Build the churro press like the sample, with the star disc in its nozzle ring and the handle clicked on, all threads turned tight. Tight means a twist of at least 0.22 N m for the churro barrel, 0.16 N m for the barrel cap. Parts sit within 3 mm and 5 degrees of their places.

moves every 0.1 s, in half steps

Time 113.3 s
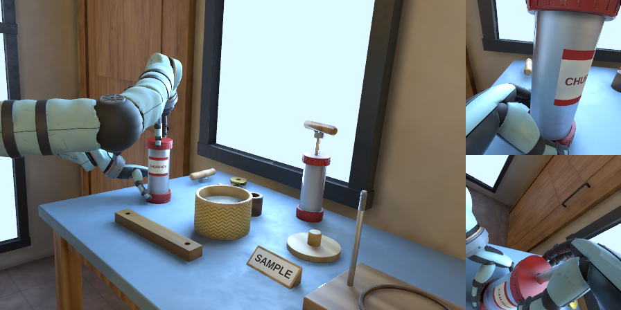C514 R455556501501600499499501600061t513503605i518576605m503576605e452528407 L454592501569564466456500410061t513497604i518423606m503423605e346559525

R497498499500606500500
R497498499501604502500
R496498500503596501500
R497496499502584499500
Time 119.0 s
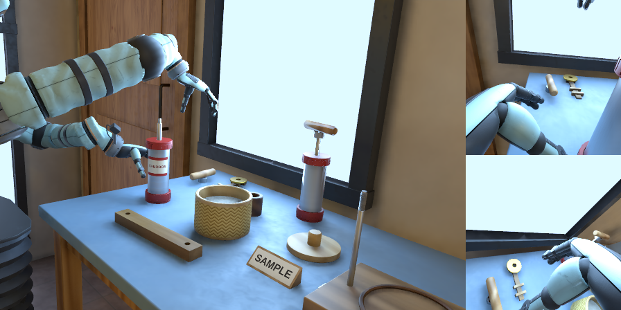C514 R477539538504598519599499485081t512492604i518585606m503587605e452503458 L448583520569564466455500411080t513508604i518413605m503413605e350570558

hold
hold
hold
hold
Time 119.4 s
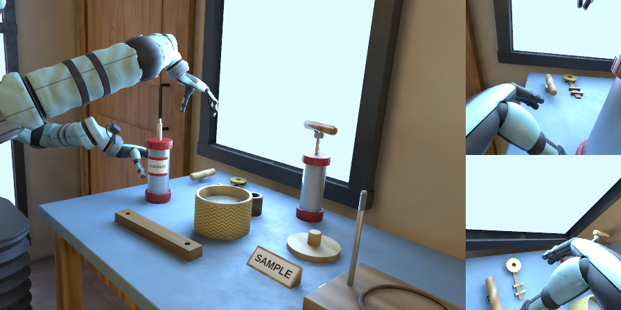C514 R477540538503598518599499485081t512492604i518585606m503587605e452503458 L448583520569564466455500411080t513508604i518413605m503413605e350569558

hold
hold
hold
R499524498500518500500t500504500i500499500m500497500 L494500475500520500500
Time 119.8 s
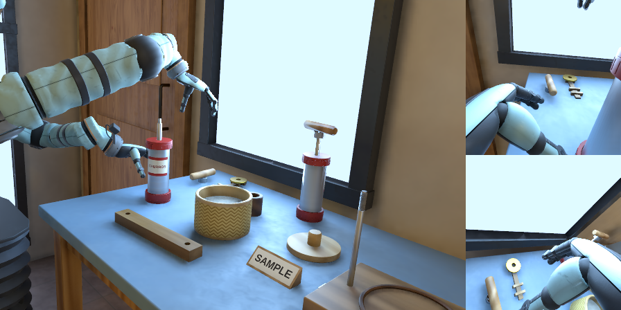C514 R477539538504598519599499485081t512492604i518585606m503587605e452503458 L448583520569564466455500410080t513508604i518413605m503413605e350569558

R499550498502538499500t500510500i500493500m500491500 L491502451500538500500
R499564498503552498500t500513500i500491499m500488500 L495502447500536500500
R497568495503560498500t500511500i500493499m500488500 L500504451500526500500
R497562495503554498500t500512500i500493499m500488500e460522553 L502502468500514500500
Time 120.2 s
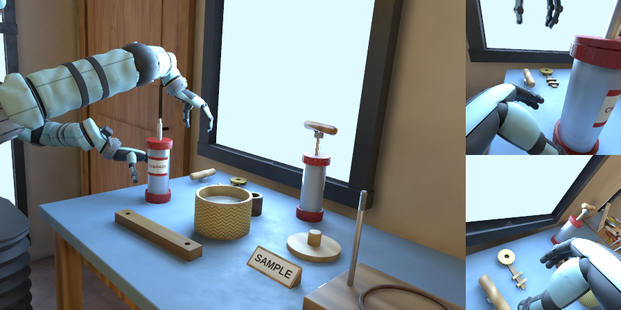C514 R477553538511598518587499451058t512505604i517575605m504575605e447508466 L447584509559564451435500424080t513508604i518413605m503413605e350568559

R498552497503544498500t500506500i500489500m500489500e445502552
R500550500504540495500t500505500m500495500e432500553 L498496497
R503554505509536492500t500504500i500495500m500496500e432520558 Le502494503
R515562521513514487500t500502500i500499500m500499500
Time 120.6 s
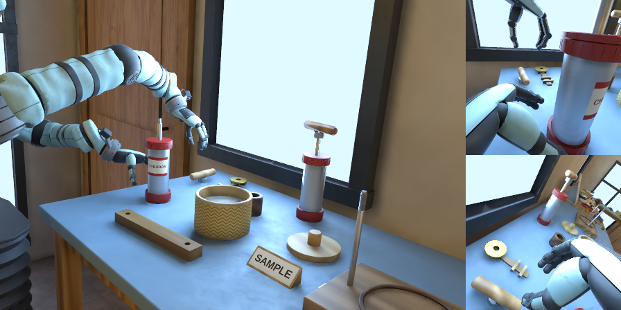C514 R478567538519597517567500426040t512512605i517565605m504566605e434509478 L447585508558564450434500425080t513508604i518413605m503413605e350568559

R522562531515492486500t501510499i500495499m500495499
R519562523510482489500t500501500i500499500m500499500
R513542513507480493500
R503522505503486498500
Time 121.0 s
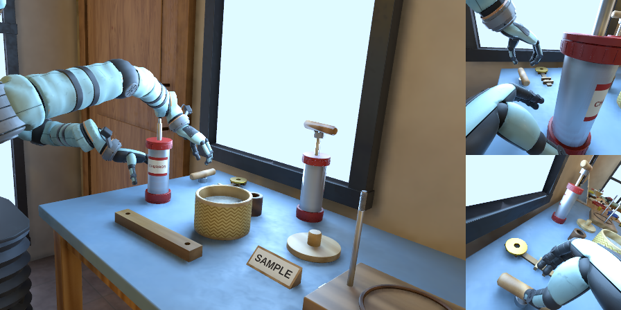C514 R482578545525593526573500431033t513517604i517563605m504563605e434516480 L448584508558564450434500425080t513508604i518413605m503413605e350567559

Rm500501500
hold
hold
hold
hold
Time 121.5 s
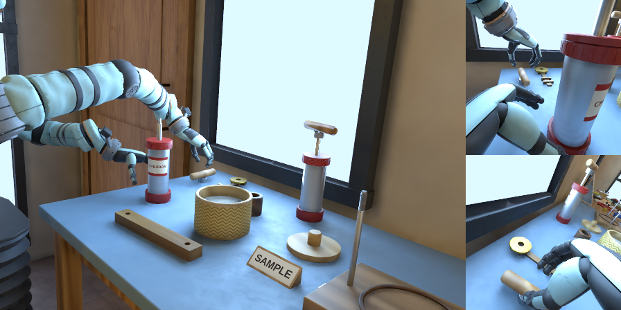C514 R482580545524593528575500434037t512514605i517564605m504564605e434516480 L448584508558564450434500425080t513508604i518413605m503413605e350567559

R501496494
R501496494
hold
hold
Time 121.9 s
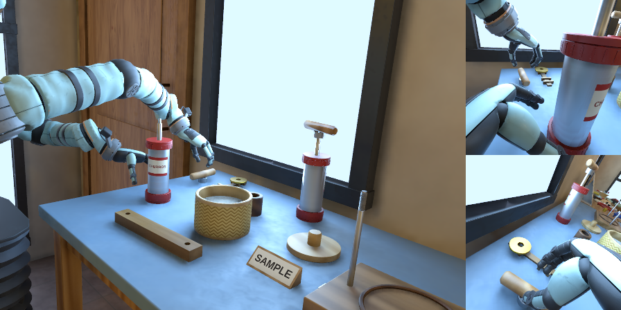C514 R482580545524593528575500434037t512514605i517564605m504564605e435516479 L448584508558564450434500425080t513508604i518413605m503413605e350567559

R498518497501500497500 L514514484
R497540495 L529530471
R500544496 L532534468
R498536497 L528528473499500498500
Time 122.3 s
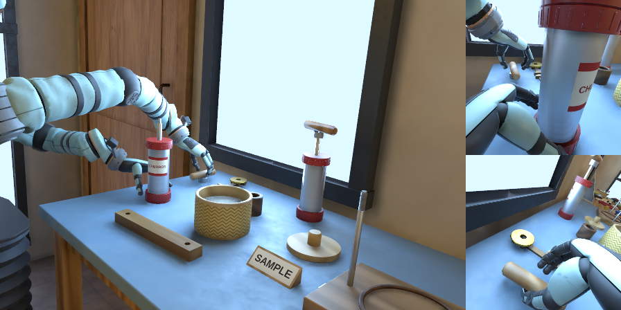C514 R483588545525593528575500434037t512514605i517564605m504564605e435521480 L453591503557564449434500425080t513508604i518413605m503413605e354571554

R496520498 L516516483
L503502493500500500500
R498496497 L496496498
hold
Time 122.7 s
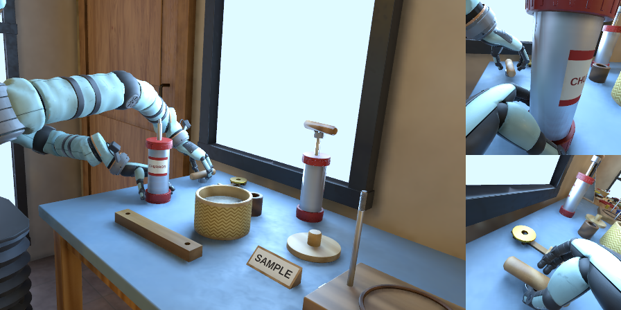C514 R482590545525593528575500434037t512514605i517564605m504564605e434523481 L455592502557564449434500425080t513508604i518413605m503413605e356572551

Rt500503500i500497500m500497500 Lt500495500i500502500m500503500
Rt500505500i500495500m500495500 Lt500493500i500505500m500505500
Rt500505500i500495500m500495500 Lt500494500i500505500m500505500
Rt500505500i500495500m500495500 Lt500494500i500505500m500505500
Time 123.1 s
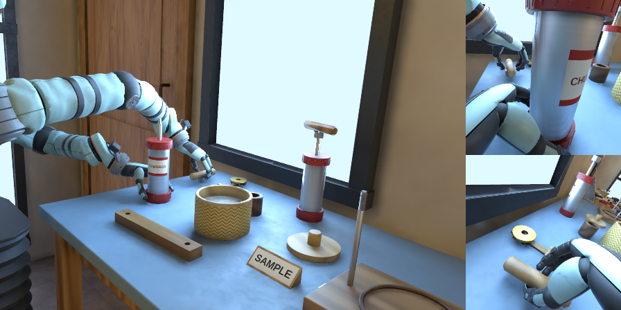C514 R482590545525593528575500434028t513519605i517559605m504559605e434523481 L455592502557564449434500425071t513501604i518418605m503418605e356572552

Rt500504500i500495500m500495500 Lt500494500i500506500m500505500
Rt500504500i500495500m500495500 Lt500494500i500506500m500505500
Rt500505500i500495500m500495500 Lt500499500i500501500m500505500
Rt500500499i500495500m500495500 Lt500498500i500502500m500501500
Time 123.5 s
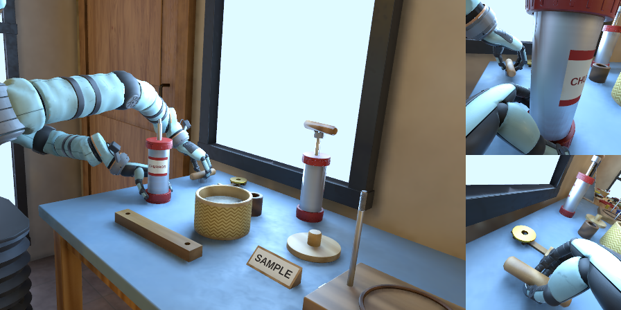C514 R482590545525593528575500434020t513522605i517555606m504554605e434523481 L455592502558564449434500425064t513499604i518422605m503422605e356572551

Rt500499500i500499500m500497500 Lt500490500i500506500m500502500
Rt501508498i500495498m500499499 Lt500482500i500511501m500504500
Rt502517495i500492497m500498498 Lt501477499i499514501m500507500
Rt502522493i500489496m500496498
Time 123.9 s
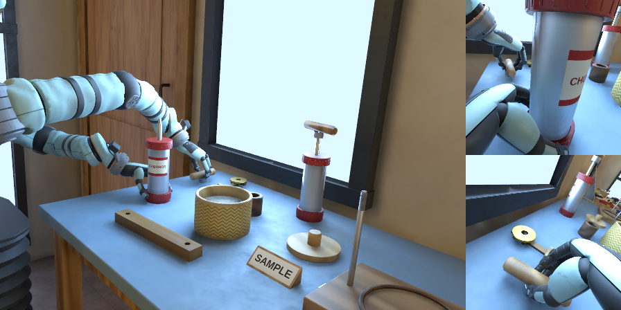C514 R482590545525593528575500434017t513523604i518553605m504553605e434523481 L455592501557564449434500425061t513496604i518422605m503422605e356572551

R498494497m500494498 Li499515500m500508500
R498476497i499488496
R497456495500498500500t502518495
R495438491500488500500m500494497
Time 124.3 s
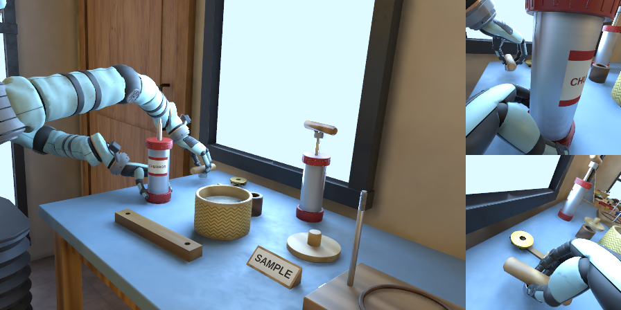C514 R482584545525593529577500436016t512524604i517553605m503553605e435519480 L455592502558564449434500425061t513497604i518423605m503423605e356572552

R492424484500476500500
R485412464500462500500e523392439 Le502500499
R474402446500452500500
R463400431498450501500
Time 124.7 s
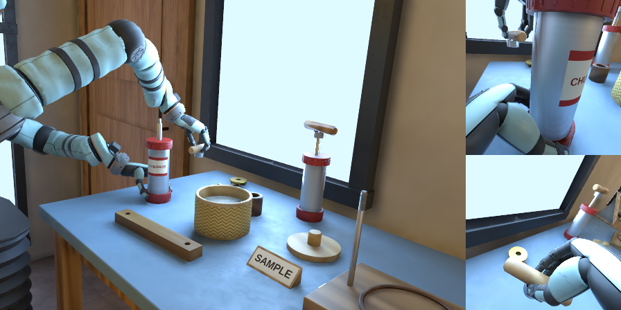C514 R478565536516592535592499462016t512524604i517553605m503553605e440495466 L455592502558564449434500425061t513497604i518423605m503423605e356572551

R458406425498450501500
R457410423498450501500
R455412422498452501500
R452414422498452501500e533480362
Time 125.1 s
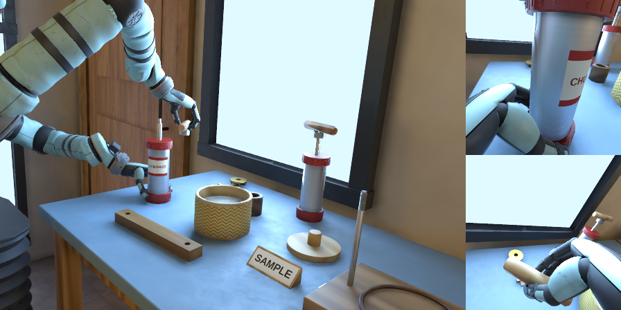C514 R468546520502592538600499498016t512524604i517553605m503553605e445479438 L455592502557564449434500425061t513497604i518423605m503423605e356572552

R452416422498452501500e533502362
R455418422498454501500
R453428428498456501500e515524387
R461454444498462501500e519534416 Le502492503
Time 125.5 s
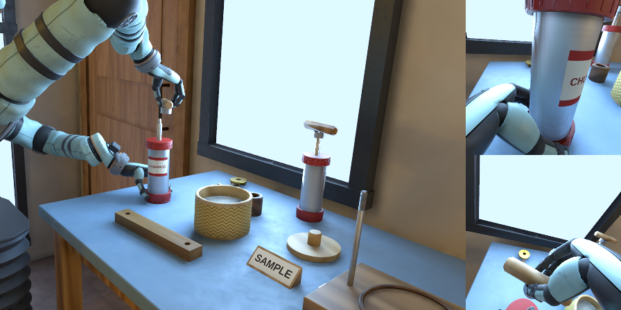C514 R458530504489593536595499531016t512524604i517553605m503553605e450480409 L455592501557564449434500425061t513497604i518423605m503423605e356572552

R474482462498472501500e515532448
R484504482498486501500
R492514495
hold
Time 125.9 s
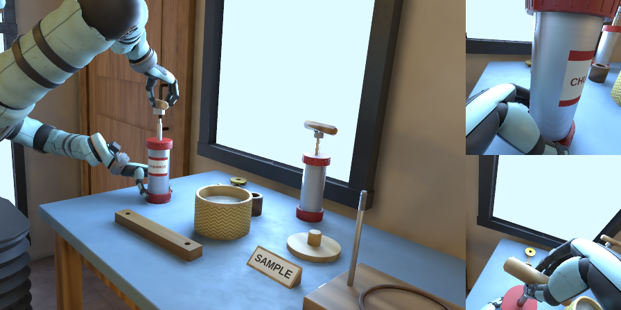C514 R455531500486593535592499540016t512524604i517553605m503553605e453485402 L455592501557564449434500425061t513497604i518423605m503423605e356571552

hold
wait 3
R497498502
R495498503 L497498502
hold
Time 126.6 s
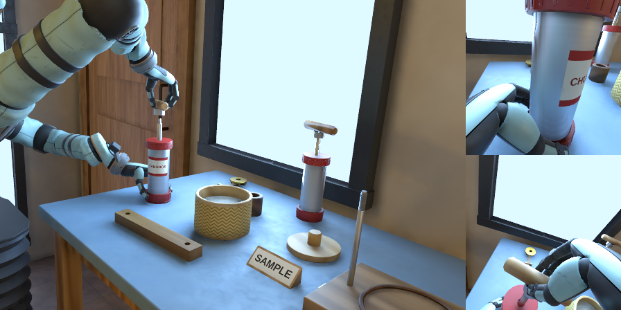C514 R455532500486593534592499540016t512524604i517553605m503553605e453485402 L455592501557564449434500425061t513497604i518423605m503423605e356571552

L498496501
hold
hold
R497498499504500500500
R497500499507500500500
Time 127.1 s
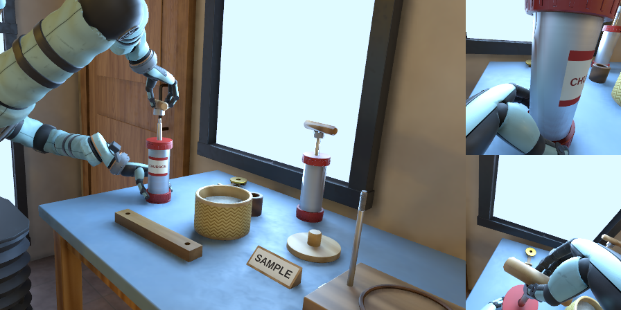C514 R455532500486592536592499540016t512524604i517553605m503553605e453485402 L455592502557564449434500425061t513497604i518423605m503423605e356571552

R497502499507500500500
R498504501507500500500
R498504501
R497504499
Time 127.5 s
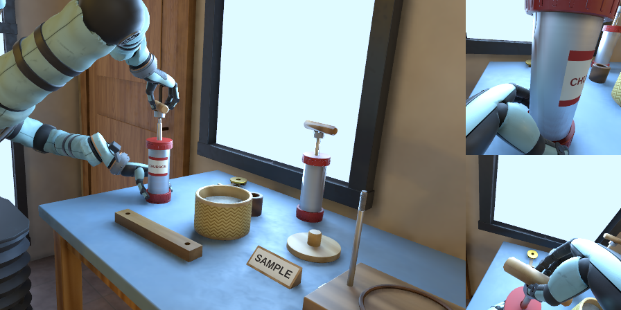C514 R455533501485591540592497540016t512524604i517553605m503553605e454487400 L455592502557564449434500425061t513497604i518423605m503423605e356571552

R497504499
R497502499
R497504499
R497506499
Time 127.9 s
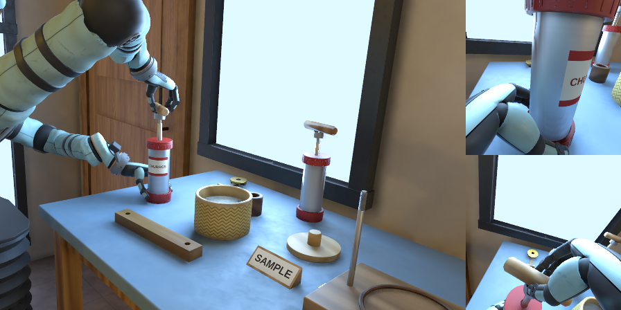C514 R456535501485590540592497540016t512524604i517553605m503553605e454487400 L455592502557564449434500425061t513497604i518423605m503423605e356571552

R496504500
hold
hold
hold
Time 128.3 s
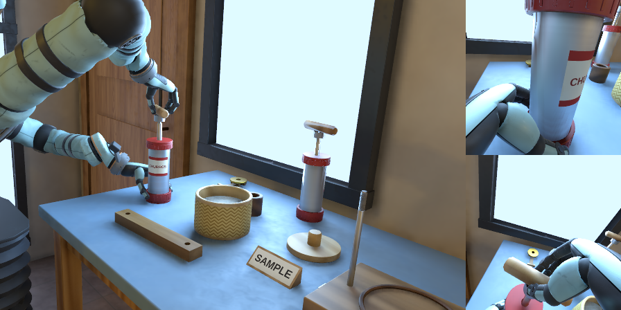C514 R456536501485591540592497540016t512524604i517553605m503553605e454487401 L455592502557564449434500425061t513497604i518423605m503423605e356571552

R497504499
R497512499
R496516500
R496520500500500500500
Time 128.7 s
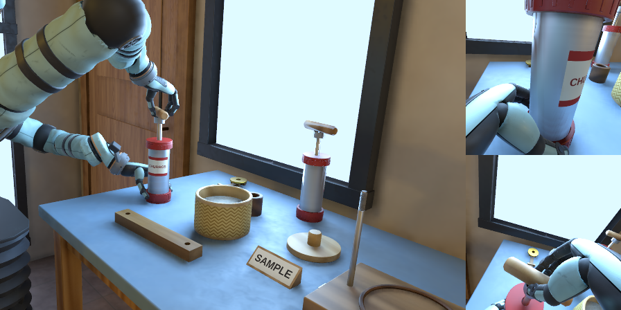C514 R456537501486590540592497540016t513524604i517553605m503553604e455488401 L455592502558564449434500425061t513497604i518423605m503423605e356571552

R497524499
R498526501 L498498501
R498530501
R498532504
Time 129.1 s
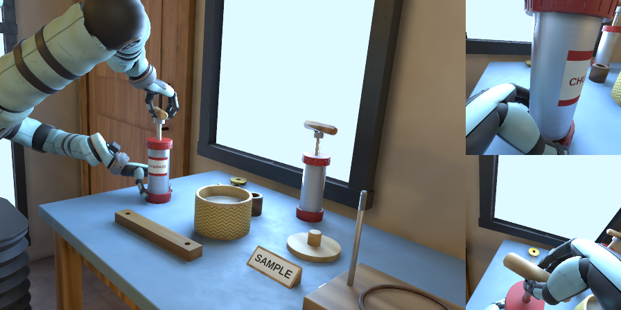C514 R455539500485590541592496540015t517526604i518554606m503554605e455489401 L455592501558564449434500425061t513496605i518423605m503422605e356571552

R499532506
hold
R500522504
R500512504
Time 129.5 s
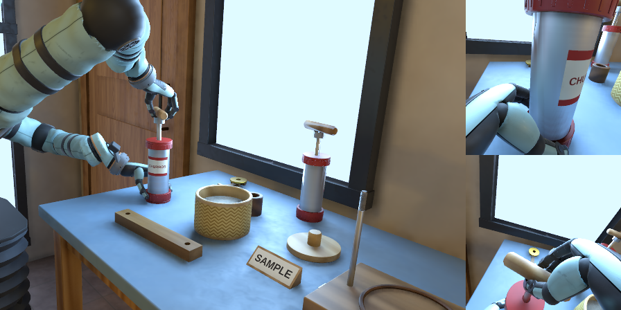C514 R455539500485590541591497540015t518527603i518554606m503554605e455489401 L455592501557564449434500425061t513496605i518423605m503422605e356571552

R499500506
R498488504
R497476502 Lt500478498m501507499
R494464499t500517494m501494498
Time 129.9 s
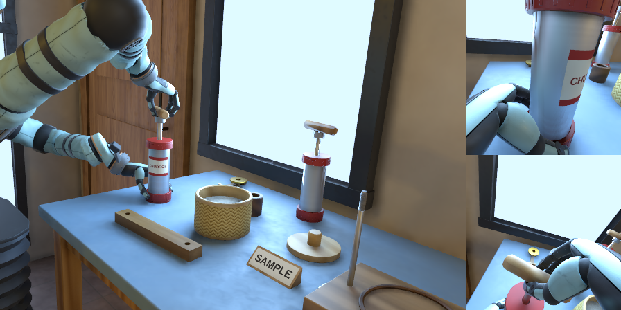C514 R456537501485590540592498540016t515525604i517554605m503554605e455488401 L455592502557564449434500425061t513497605i518423605m503423605e356571552

R493462497
R496468498
R497480499
hold
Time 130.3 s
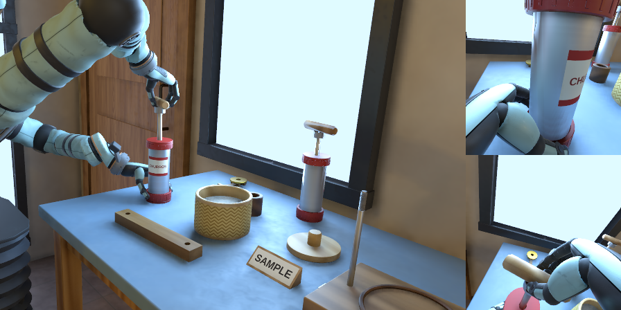C514 R456531501485590540592497540015t515526604i517554606m503554605e454487400 L455592502557564449434500425061t513496604i518423605m503422605e356571552

hold
hold
R496510500t502517494
R496524500
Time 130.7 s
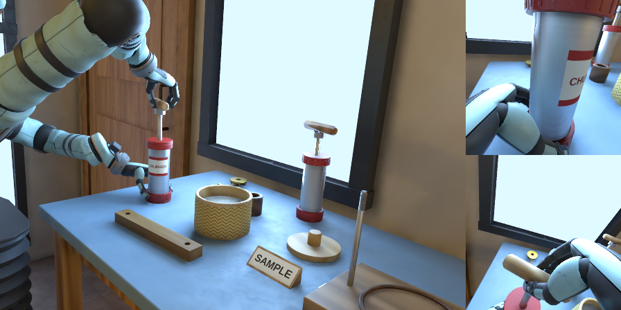C514 R455533501485591540592497540015t516526604i517554606m503554605e454487400 L455592502557564449434500425061t513496604i518423605m503422605e356571552

R497528499501500502500e505504509
R498524501499500503500
R497514499
hold
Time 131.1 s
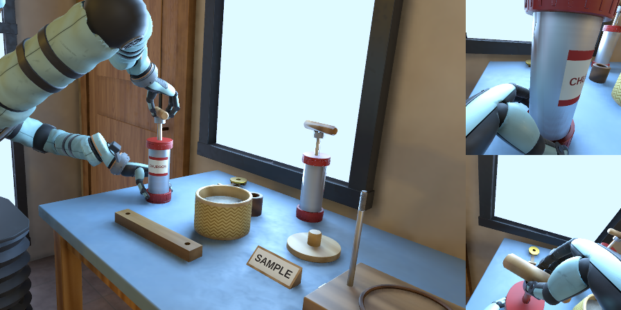C514 R456538501484590540592499540015t516526604i517554606m503554605e455488401 L455592502557564449434500425061t513496604i518423605m503422605e356571552

hold
R496496500
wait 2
Rt501509497i500494498m500497499 Lt500489500i500507500m500504500
Rt501500500i500499500m500499500 Lt500499500i500501500m500501500
Rt500499500i500501500m500501500 Lt500501500i500499500m500499500
Rt500499500i500502500m500502500 L494494501t500501500i500499500m500498500
Rt500499500i500502500m500503500 L482480513t500502500i500498500m500498500
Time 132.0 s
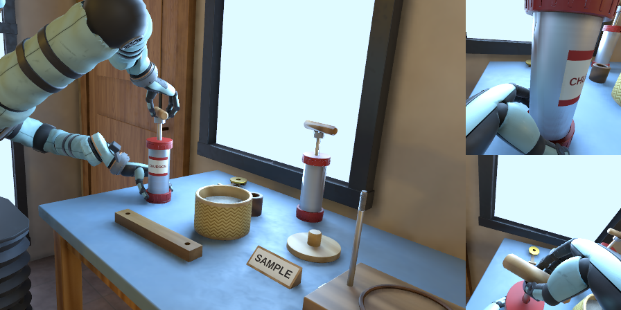C514 R456538501484590540592499540019t516523604i517556606m503555605e455488401 L455592502557564449434500425065t513499604i518421605m503421605e356571552

R497494499t500498500i500503500m500503500 L467464527t500502500i500498500m500497500
R496476500t498491500i500508500m500508500 L452454541500506500500t500509500i500492500m500492500
R497458499t498487500i500512499m500512500 L443454552500510500500t500509499i500494500e443458561
R509448488t497490500 L428462570499508498500t500506499m500496500e421456567
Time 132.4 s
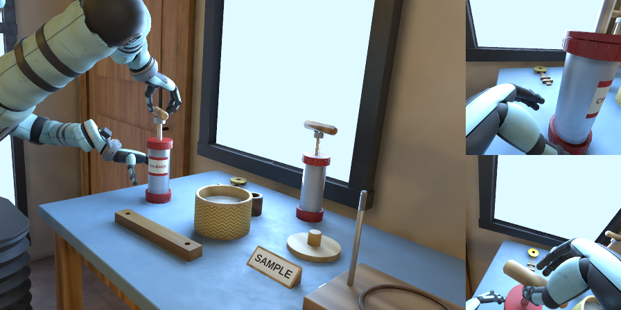C514 R456534501484590540592499540035t515516604i517564606m503563605e454487400 L445584510556564447431500427080t512506604i518413605m503414605e347565562

R523444472t498494500i500505500 L420474580t500502500e403462560
R538454455 L430478566498496501500
R548466445t499499500 L452478544498490501500
R542472451 L475488520
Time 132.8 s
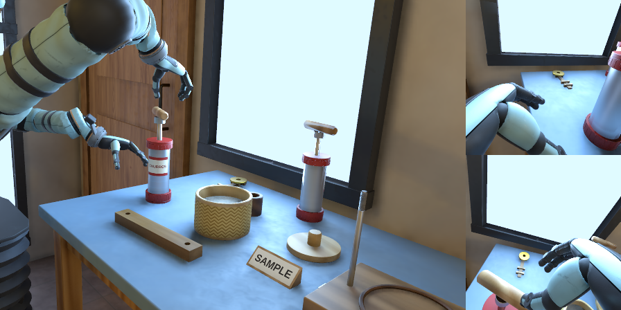C514 R464524492484590540592499540046t513510604i517569606m503569605e453491390 L431579524557564448433500426080t512508604i518415606m503413605e329559571

R528474469 L491496505501498502500
R512484488
hold
hold
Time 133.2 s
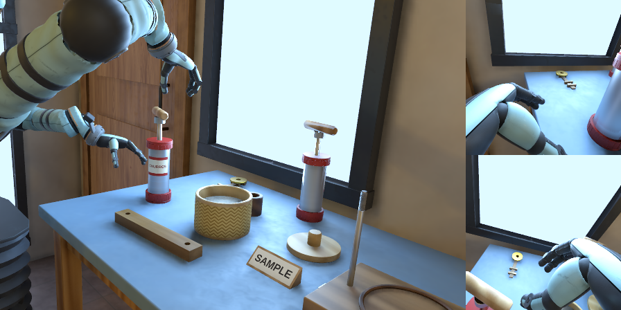C514 R468521488484590540592499540046t513510604i517569606m503569605e452493387 L431579525557564449434500425080t512508604i518415606m503413605e328559571

L497496499
R496496498
hold
hold
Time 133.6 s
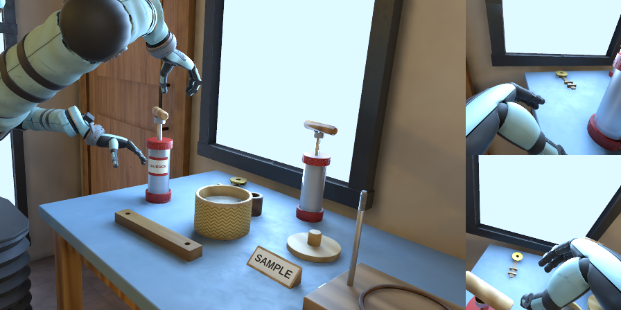C514 R467521488484590540592499540046t513510604i517569606m503569605e452493387 L430579525557564449434500425080t512508604i518415606m503413605e328559571

hold
hold
hold
hold
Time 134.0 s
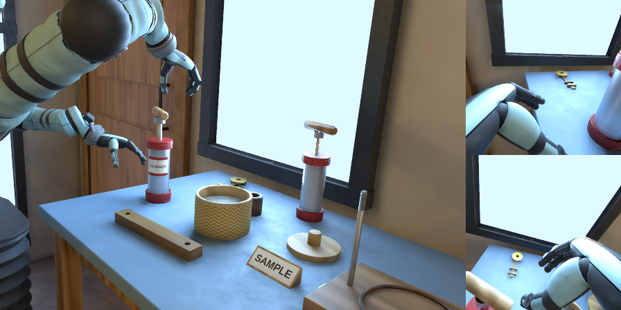C514 R467521488484590540592499540046t513510604i517569606m503569605e452493387 L430579525557564449434500425080t512508604i518415606m503413605e329559571

hold
hold
hold
hold
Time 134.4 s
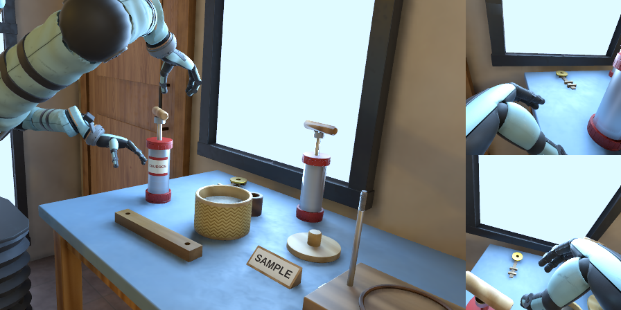C514 R467521488484590540592499540046t513510604i517569606m503569605e452493387 L430579525557564449434500425080t512508604i518415606m503413605e329559571

done
